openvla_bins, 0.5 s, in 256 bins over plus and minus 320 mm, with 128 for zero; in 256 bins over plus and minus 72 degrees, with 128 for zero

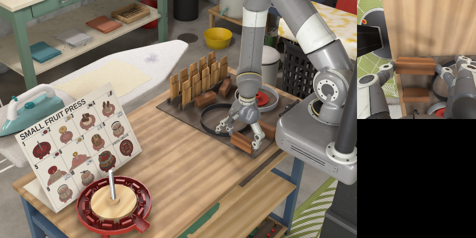R 248 73 1875, 0 79 61, -70 -43 56, 94, tips 0 -63 176, 30 101 174, 0 55 178, -30 99 174. Base. Camera 1266, 0 -79 -61

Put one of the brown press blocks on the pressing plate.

88 142 98 127 156 150 133 128 128 128 128 128 128 128 128 128 128 127 129 128 128 128
